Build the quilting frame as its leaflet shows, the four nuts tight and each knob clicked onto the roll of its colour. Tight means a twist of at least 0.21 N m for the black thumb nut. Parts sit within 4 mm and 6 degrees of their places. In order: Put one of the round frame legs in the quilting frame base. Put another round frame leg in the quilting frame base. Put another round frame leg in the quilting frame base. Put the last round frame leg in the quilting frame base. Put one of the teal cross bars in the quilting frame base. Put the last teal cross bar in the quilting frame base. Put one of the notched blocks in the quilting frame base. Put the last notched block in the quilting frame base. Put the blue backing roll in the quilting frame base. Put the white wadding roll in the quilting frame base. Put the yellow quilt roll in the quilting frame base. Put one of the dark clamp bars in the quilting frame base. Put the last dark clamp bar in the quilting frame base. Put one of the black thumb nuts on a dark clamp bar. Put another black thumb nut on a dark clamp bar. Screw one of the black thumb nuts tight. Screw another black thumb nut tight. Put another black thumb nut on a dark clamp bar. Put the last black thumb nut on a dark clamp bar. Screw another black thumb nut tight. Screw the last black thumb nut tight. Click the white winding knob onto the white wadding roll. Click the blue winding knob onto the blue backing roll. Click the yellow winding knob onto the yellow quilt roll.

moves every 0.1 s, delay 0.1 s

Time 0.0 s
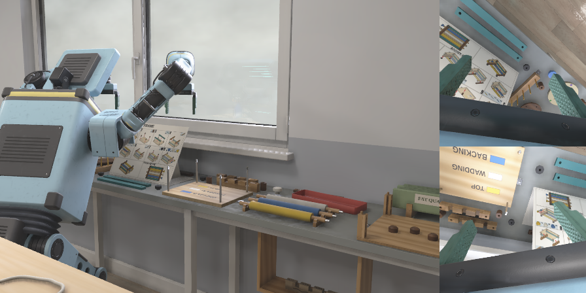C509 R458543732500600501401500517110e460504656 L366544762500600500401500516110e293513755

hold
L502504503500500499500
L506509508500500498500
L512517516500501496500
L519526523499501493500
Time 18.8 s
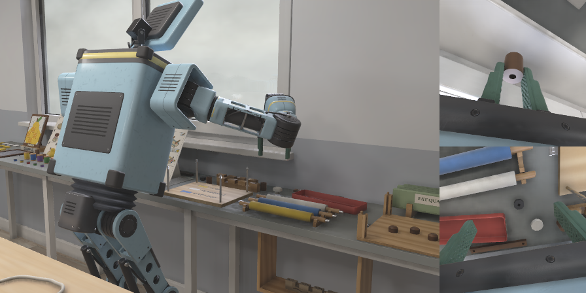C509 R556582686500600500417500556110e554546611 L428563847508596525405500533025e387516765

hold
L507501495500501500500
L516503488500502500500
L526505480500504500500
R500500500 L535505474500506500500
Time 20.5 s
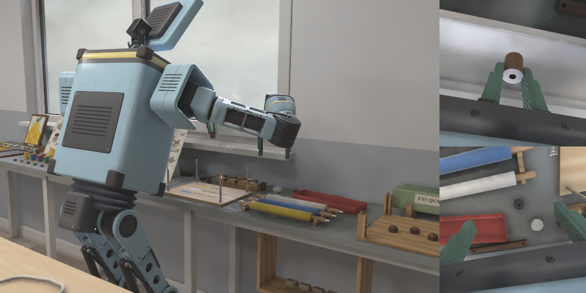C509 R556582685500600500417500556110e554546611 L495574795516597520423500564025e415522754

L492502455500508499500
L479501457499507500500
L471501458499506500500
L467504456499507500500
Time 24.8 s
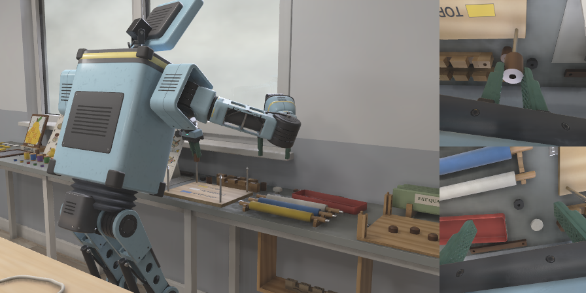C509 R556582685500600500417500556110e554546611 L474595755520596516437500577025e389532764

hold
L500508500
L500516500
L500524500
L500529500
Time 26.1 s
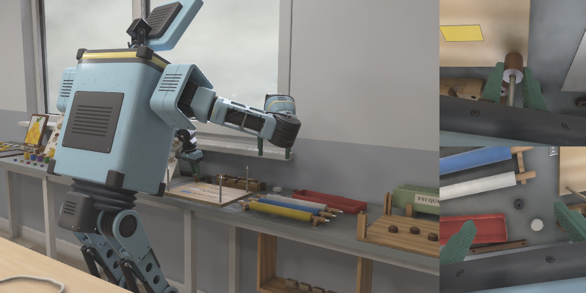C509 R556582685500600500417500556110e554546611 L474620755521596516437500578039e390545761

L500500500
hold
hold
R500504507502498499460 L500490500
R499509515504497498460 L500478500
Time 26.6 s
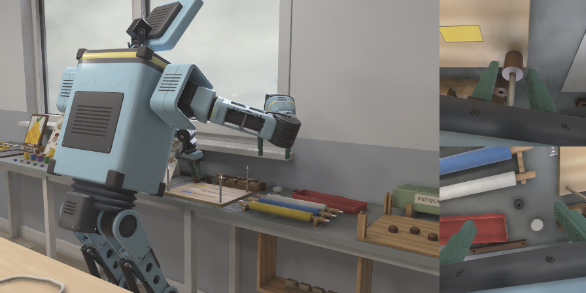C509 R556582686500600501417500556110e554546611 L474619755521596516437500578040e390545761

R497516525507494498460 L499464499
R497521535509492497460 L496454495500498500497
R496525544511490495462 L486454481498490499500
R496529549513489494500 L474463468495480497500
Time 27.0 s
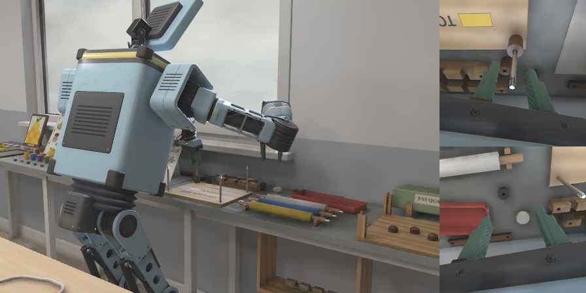C509 R555592701505599514411498546047e552552618 L471600751521596517432502574037e387536764

R495531551514489494500 L461480464493471496500
R495530552515488494500 L451494470492466495500
R494530551515488494500 L445500493492465494500
R494529549514488494500 L443501518492465495500
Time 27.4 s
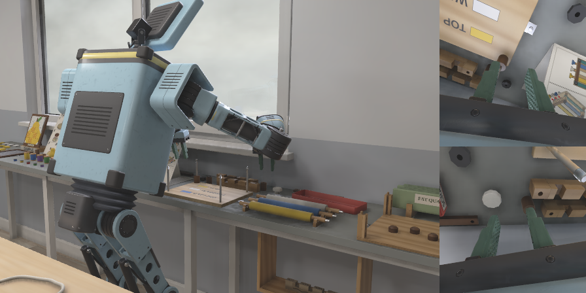C509 R552605723508593536404498529038e547561627 L451594740521596517407514534037e371538766

R495528542512490495500 L443502532492467495500e429496494
R497526532510493496500 L445502537493469495500e429491489
R499520519506496498500 L447500538493471496500
R499516508 L447500538493471496500
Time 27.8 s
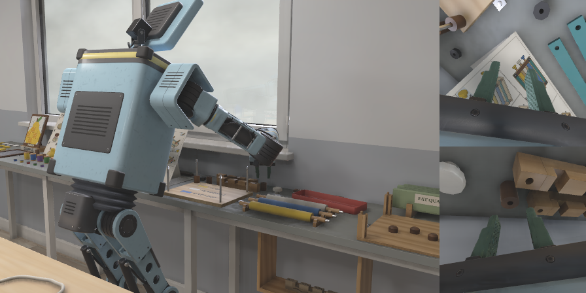C509 R551616737508587548402500517038e541567634 L427595755521597516404523485037e341535761

R500508503 L447500539494471496500
L447501539494471496500
L447501539494471495500
L447501539494471495500
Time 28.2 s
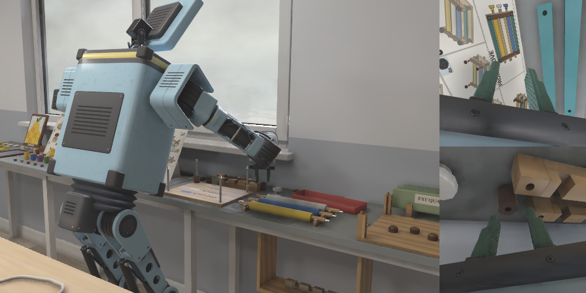C509 R551618738508587549401500517038e541567635 L403595772521597516422526443037e318529748

L447500538493470496500
L448500538493470496500
L448500539494471495500
L447500539494471495500
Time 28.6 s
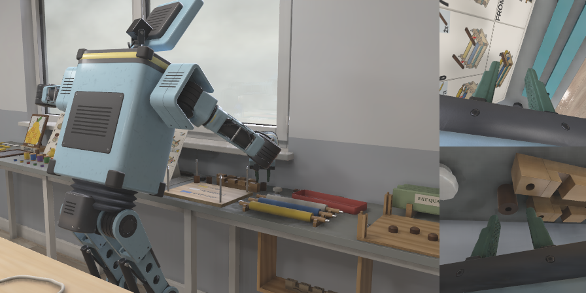C509 R551618738508587549401500517038e541567634 L380595789521597515458523412037e307524738

L447500538494471496500
L448500538494471496500
L448501539493471496500
L448500539494471496500
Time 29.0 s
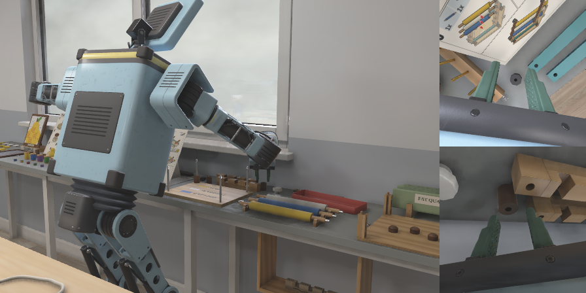C509 R551618738508587549401500517038e541567634 L356595806521597514502514401037e305523736

L448500539494471495500
L449503537494471495500
L455513533494473496500
L461523529495476497500e520511519
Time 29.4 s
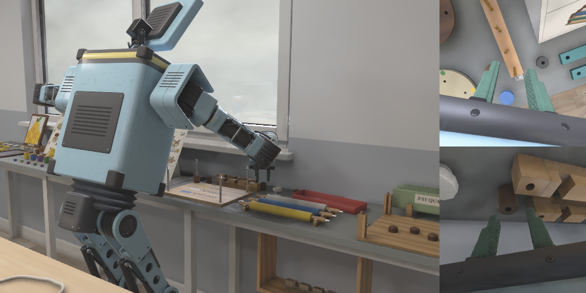C509 R551618738508587549401500517038e541567635 L334597822522596515545503411037e309526741

L473535521497484499500
L486543512499493500500
L495542503
L499528500
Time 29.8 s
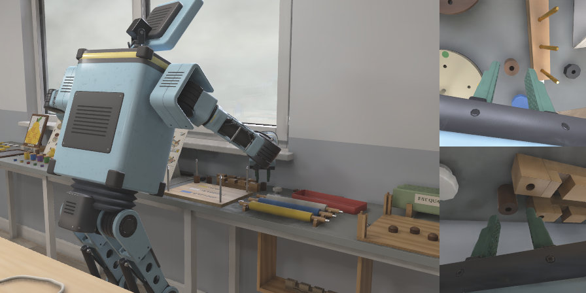C509 R551619738508587549401500517038e540567635 L326613828522597514558499419037e318533748

L501515500
hold
L500501500
hold
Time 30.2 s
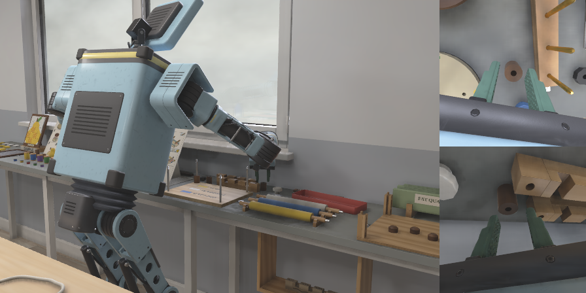C509 R551618738508587549401500517038e541567635 L326617828521597515558500418037e319535749

hold
R500502500
R501504500
R501506499
R501506499
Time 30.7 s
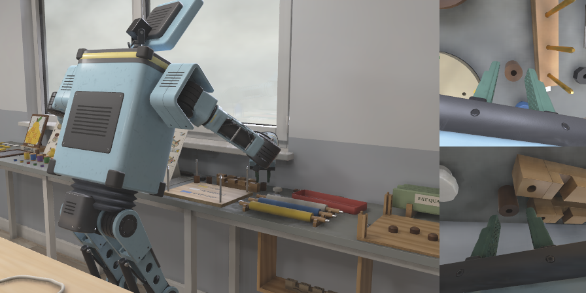C509 R551620738508587549401500517038e540568634 L326617828521597515558500418037e319535749

R501505499500500499500
R501505500
R501506500
R501506500
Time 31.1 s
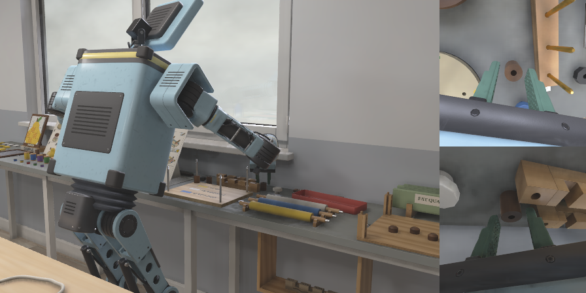C509 R552622738509587549402501517038e540568634 L326617828521597515558500418037e319535749

R500505500
R500505500
R500506500
R500506500
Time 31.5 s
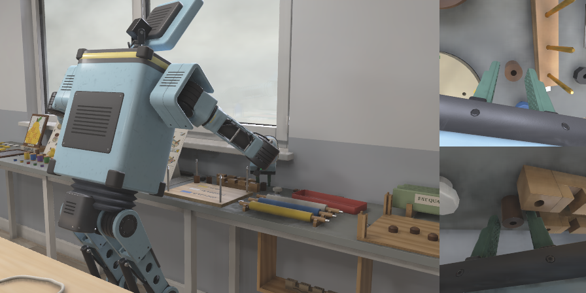C509 R552625738509587549401501517038e539569635 L326617828521597515558500418037e319535749

R499505500
R500503500
hold
R500500500
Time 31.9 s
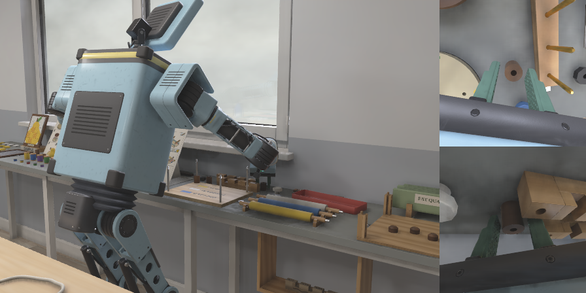C509 R552626738509587549401500517038e539570635 L326617828521597515558500418037e319535749

hold
R500500500500500500462
hold
hold
hold
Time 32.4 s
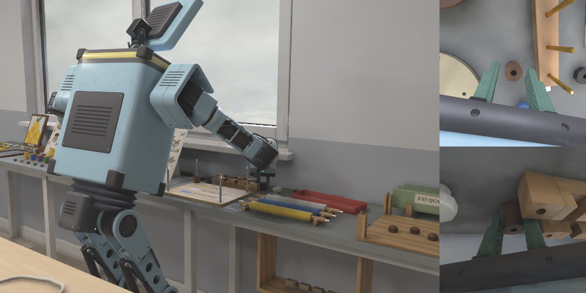C509 R552626738509587549401500517027e538570635 L326617828521597515558500418037e319535749

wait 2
R500492500e504495499
R499483499e507492497
R497473497e509490494
R493466493500498500500
R485458487500489500500
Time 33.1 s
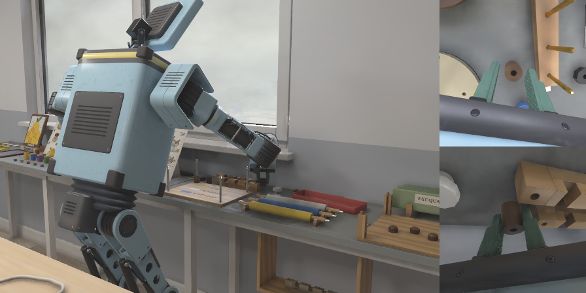C509 R551617737509586549401501517027e542566632 L326617828521597515558500418037e319535749

R476457480500479501500
R470460475499474501500
R467465472499473501500
R469471474499473501500
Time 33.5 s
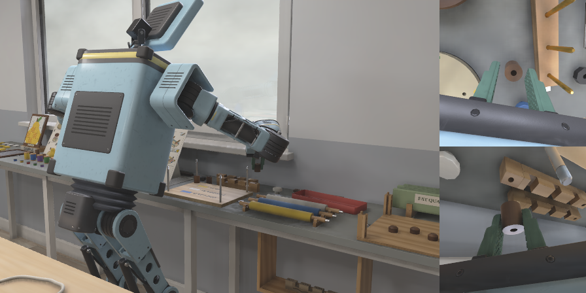C509 R540599728494587550401501486027e548558623 L326617828521597515558500418037e319535749

R474477478499475501500
R481488484500485501500
R488497490500495501500
hold
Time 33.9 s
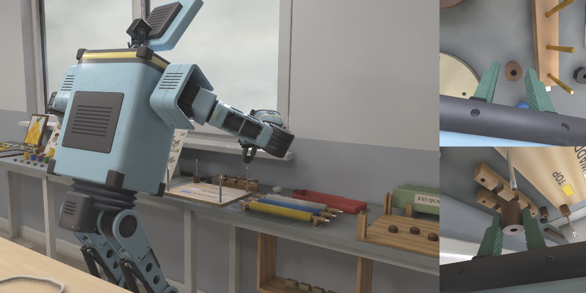C509 R530591719480587545409500459027e550556618 L326617828521597515558500418037e319535749

hold
hold
hold
R500501500
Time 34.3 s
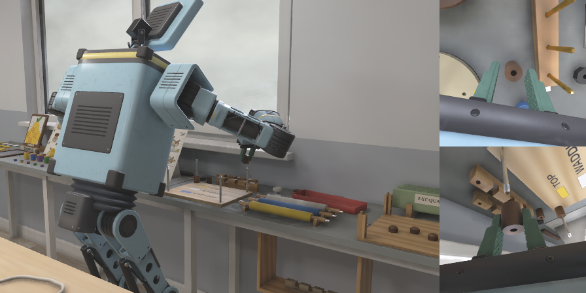C509 R529591719479587545409499459027e550556618 L326617828521597515558500418037e319535749

R500502498
R501503496
R502502495
R502502495
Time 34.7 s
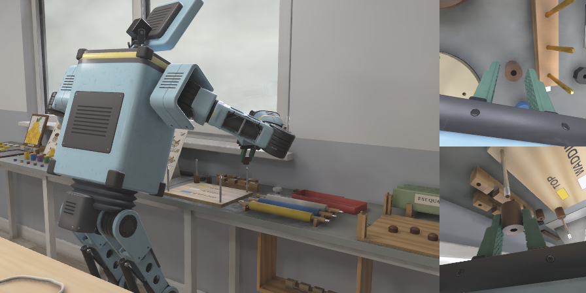C509 R529592717479587545409499459027e550556617 L326617828521597515558500418037e319535749

R502503496
R502503496
R502503496
R501504497
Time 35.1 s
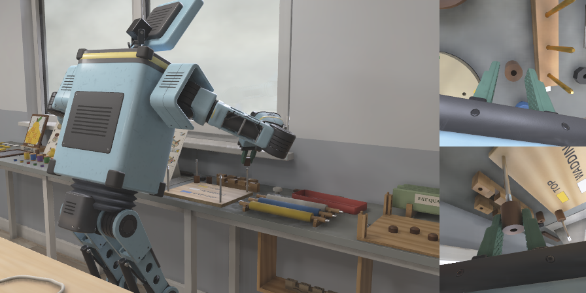C509 R530594715479587545409500459027e550556615 L326617828521597515558500418037e319535749

R500505499
R500506500
R500506500
R500506500
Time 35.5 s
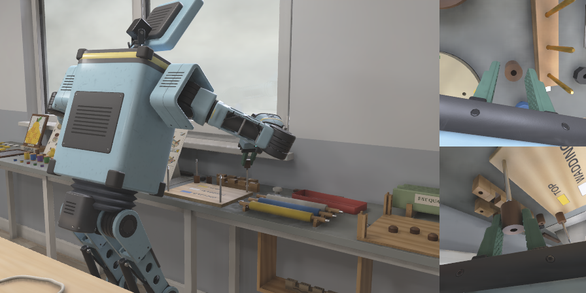C509 R530596715479587545409499459027e550556614 L326617828521597515558500418037e319535749

hold
hold
hold
R500508500
R500517500
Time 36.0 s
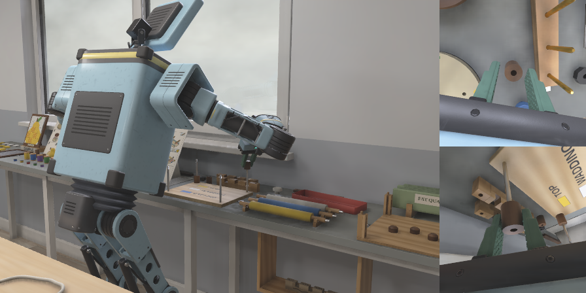C509 R530597715479587545409500459027e550557614 L326617828521597515558500418037e319535749

R500525500500500501500
R500530500
R499532500
R499532501e495508500
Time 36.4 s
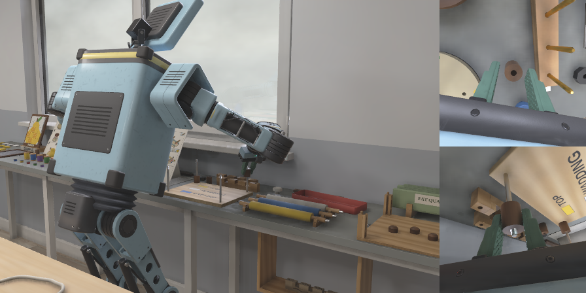C509 R531609715479587545409499459027e547562613 L326617828521597515558500418037e319535749

R499528501
R499523501
R499518500
R499512500500500501513
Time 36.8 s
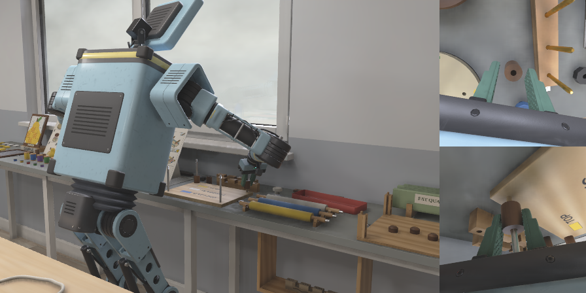C509 R531620715479587545409499459027e546565614 L326617828521597515558500418037e319535749

hold
R499502501500500500500
hold
hold
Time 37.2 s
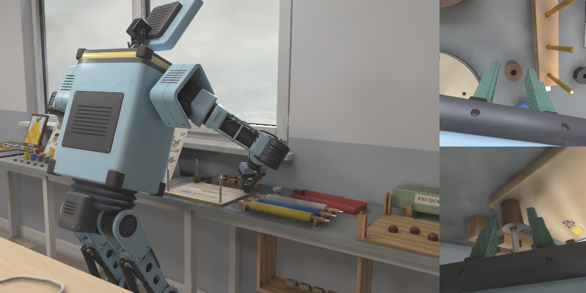C509 R530622715478586546409498459040e545565614 L326617828521597515558500418037e319535749

hold
R500496500 L499508498
R500487500 L499515496500501500500
R501474501 L499516497
R500465500 L500514499500500500463
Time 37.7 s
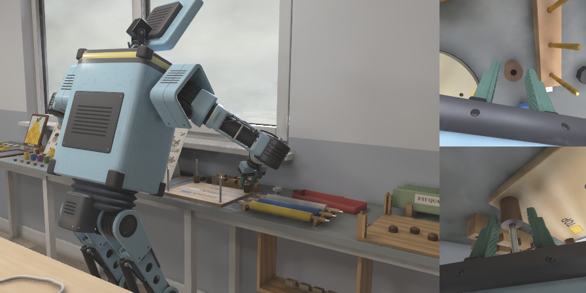C509 R530620715478586545409498459040e546564614 L326620827521597515557500418037e320536749

R500458499 L500508499
R500453500
R500457500
R500464501 L500501500
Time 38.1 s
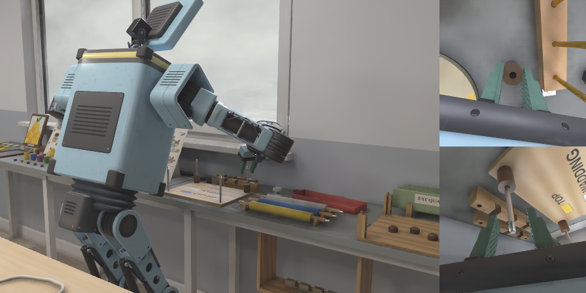C509 R530599715478586545409499459040e550557614 L326624827521597515557500418025e321538749

R500475501
R500484500
R500492500
hold
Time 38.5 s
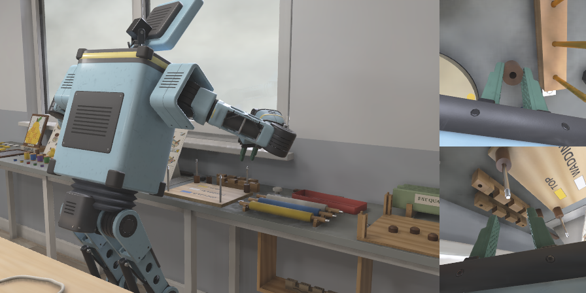C509 R530590715478587545409499459040e551554615 L326624827521597515557500418025e321538749

hold
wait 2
L500491500
L500480500
L499463501
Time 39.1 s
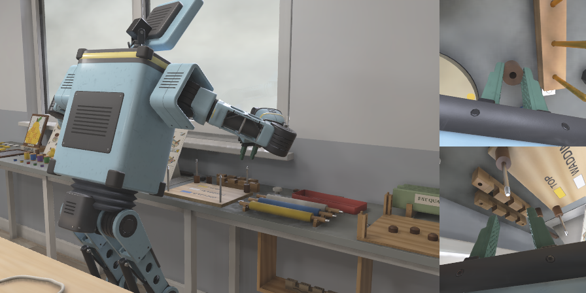C509 R530589715478587545409498459040e551554615 L326622826521597515557500418025e320538749

L500451500
L501441499
L505439496
L518450487500498500500
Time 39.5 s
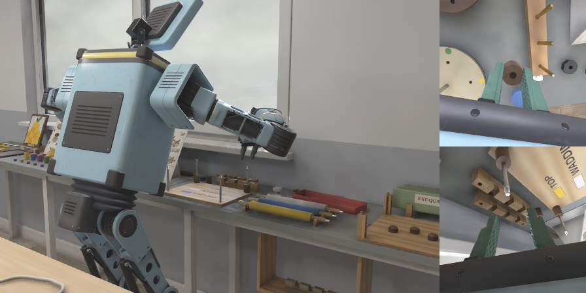C509 R530589715478586545409498459040e551554615 L326599826521597515557500418025e311526743

L531463477500495500500
L542478470500493500500
L549492465500492499500
L552499462500492499500
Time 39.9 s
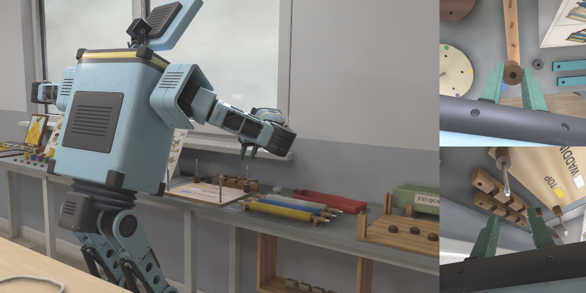C509 R530589715478586545409498459040e551554615 L341585815519597517564501423025e303521734

L552500461499491499500
L552501461499491499500
L553501461500492500500
L553500462500492500500
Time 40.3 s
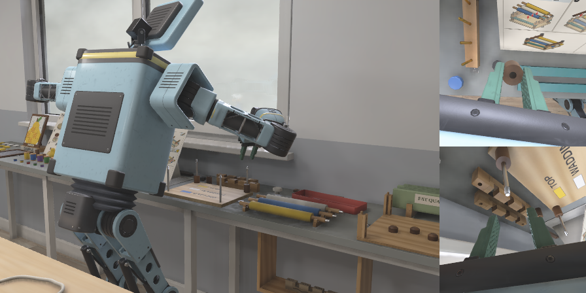C509 R530589715478586545409498459040e551554615 L364585799517596520574501432025e303520733

L552501462499491499500
L552500462499491499500
L552500462499491500500e523510526
L552500462500491500500e531510530
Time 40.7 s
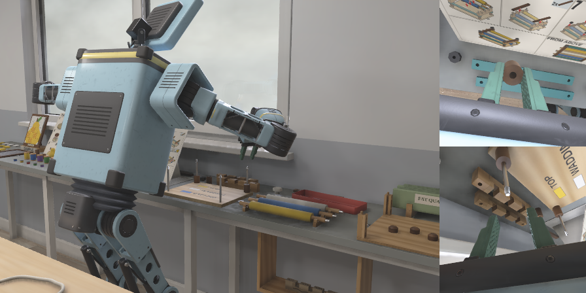C509 R530589715478587545409498459040e551554615 L387585782515597521582500442025e310524742

L552499462500491499500e539511532
L552501461499492499500
L552500461499492500500
L552500461500491500500
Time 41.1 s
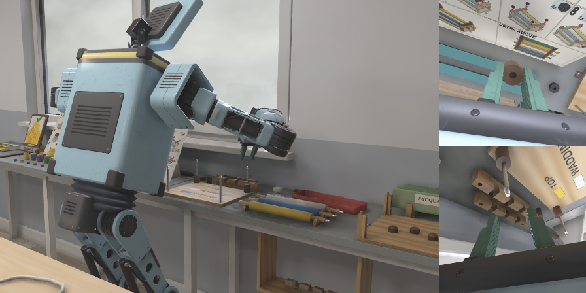C509 R530589715478587545409498459040e551554615 L410585765512597523588500453025e330530757

L552500462500491500500e570515525
L552500462500491499500e573512519
L552500461500491499500e576511512
L551500460499492500500e577511504
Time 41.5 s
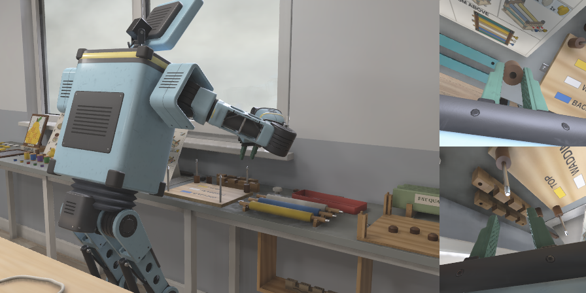C509 R530589715478587545409498459040e551554615 L434585748509596525594500466025e362537765

L550499459499492500500e576500497
L535500452500490499500e568487494
L516500445500490499500e558476491
L494502447499491500500e542478491
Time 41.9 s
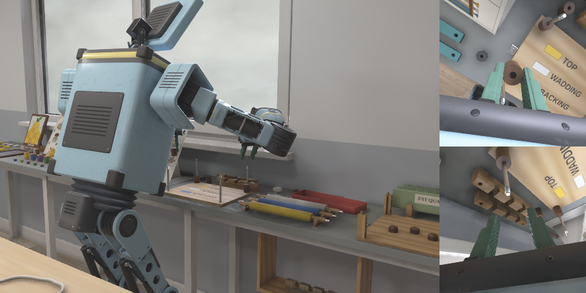C509 R530589715478587545409498459040e551554615 L452585729506596526598500479025e393532763

L479504456499491500500e526483493
L478510471499494500500e514497495
L487512485
L495509494
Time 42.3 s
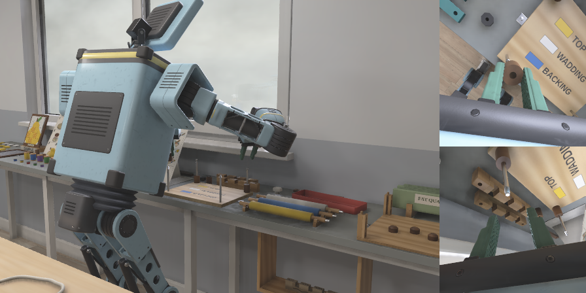C509 R530589715478586545409498459040e551554615 L445588712503596526599499489025e401530761

L499503498
hold
hold
hold
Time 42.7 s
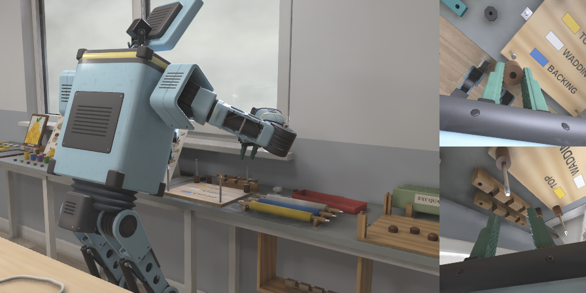C509 R530589715478586545409498459040e551554615 L444589711503596526599500489025e401530761

L500501502
L501502504
L501502506500499500500
L501502506
L501503505
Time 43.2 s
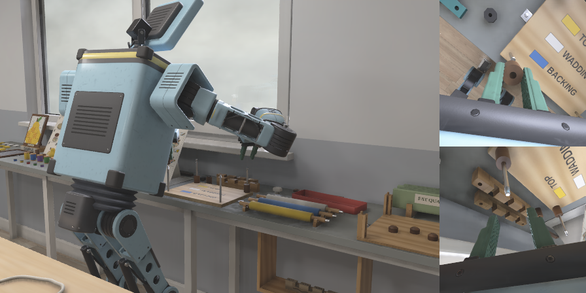C509 R530589715478586545409498459040e551554615 L444590713503597526600500490025e399531761

L501503505
L500502505500499500500
L500502504
L501504502
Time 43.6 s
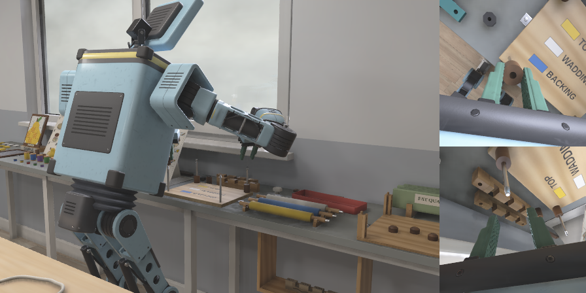C509 R530589715478586545409498459040e551554615 L445591715503597526600500491025e397531762

L501505501
L500505500
L500505500
L500506500
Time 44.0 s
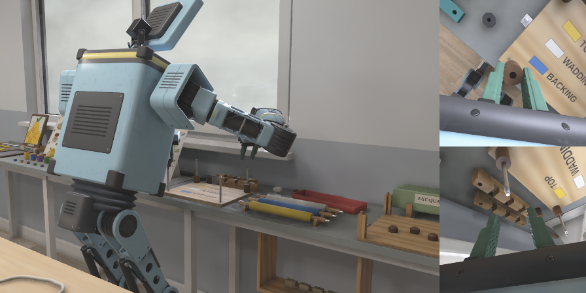C509 R530589715478586545409498459040e551554615 L445593715503597526600500491025e397532762

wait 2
L500500500
hold
L500501500
L500507500
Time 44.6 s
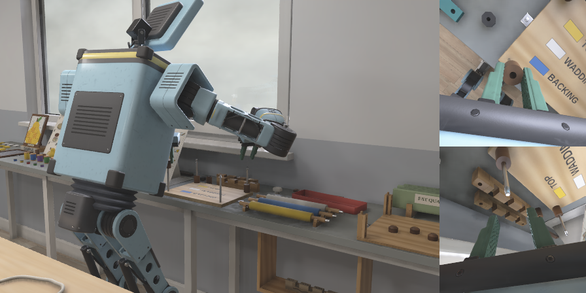C509 R530589715478586545409498459040e551554615 L445595715503597526600500491025e397533762

L500514500
L500522500
L499528500e500513497
L499531500
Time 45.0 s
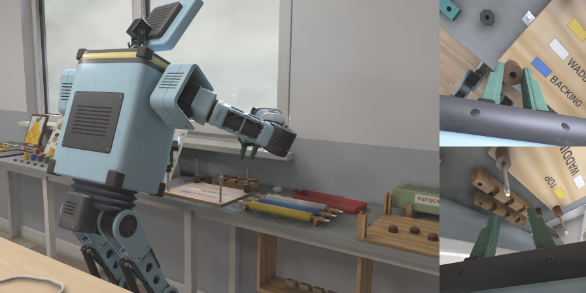C509 R530589715478586545409498459040e551554615 L445601715503596526600500491025e397537761

L500532500500500501500
L499529500
L499524499
L499517500
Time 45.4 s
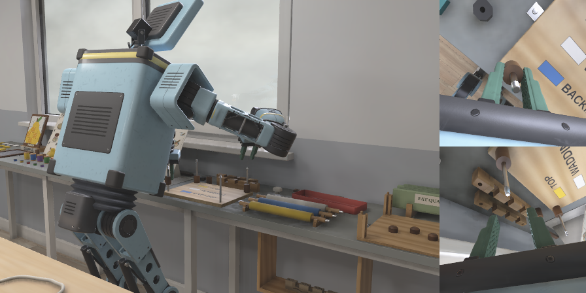C509 R530589715478587545409498459040e551554615 L445614715502597526600501491025e397544759

L499512500500500500515
L499507500
hold
hold
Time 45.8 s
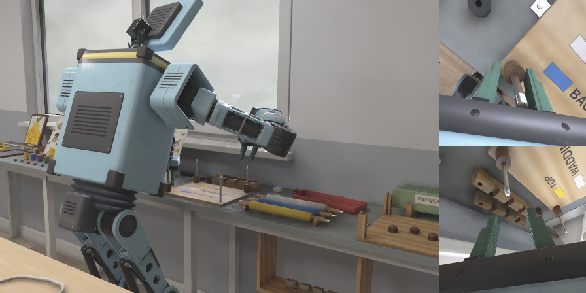C509 R530589715478586545409498459040e551554615 L444620715502596526600500491040e396547758

hold
hold
R494504507500498500504 L500490500
R487508515500496500500 L500479500e502486503
R479512526500494500500 L501465500e503477505
